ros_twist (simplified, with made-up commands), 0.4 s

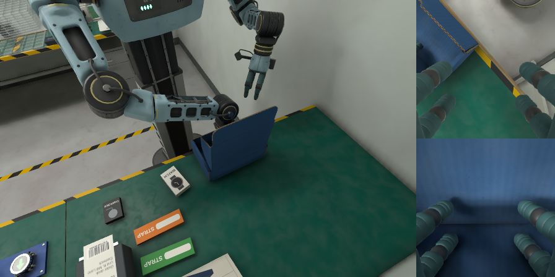R 441 13 34, 25 -4 -97, 14 99 -1, 59, tips 19 -37 131, 19 38 131, -19 37 131, -19 -37 131. L 310 215 168, 12 -24 -96, -56 78 -27, 61, tips 19 39 131, 19 -39 131, -19 -39 131, -19 39 131. Base. Camera 724 -239 659, -53 31 -79, 56 83 -5

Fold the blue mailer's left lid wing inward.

right_twist: {linear: {x: -0.024, y: 0.003, z: 0.025}, angular: {x: 0.04, y: 0.20, z: -0.04}}
right_gripper: {position: 0.059}
right_thumb: {thumb_x: 0.000, thumb_y: 0.000, thumb_z: 0.000}
right_index: {index_x: 0.000, index_y: 0.000, index_z: 0.000}
right_middle: {middle_x: 0.000, middle_y: 0.000, middle_z: 0.000}
right_ring: {ring_x: 0.000, ring_y: 0.000, ring_z: 0.000}
left_twist: {linear: {x: 0.000, y: 0.000, z: 0.000}, angular: {x: 0.00, y: 0.00, z: 0.00}}
left_gripper: {position: 0.061}
left_thumb: {thumb_x: 0.000, thumb_y: 0.000, thumb_z: 0.000}
left_index: {index_x: 0.000, index_y: 0.000, index_z: 0.000}
left_middle: {middle_x: 0.000, middle_y: 0.000, middle_z: 0.000}
left_ring: {ring_x: 0.000, ring_y: 0.000, ring_z: 0.000}
cmd_vel: {linear: {x: 0.000, y: 0.000}, angular: {z: 0.000}}
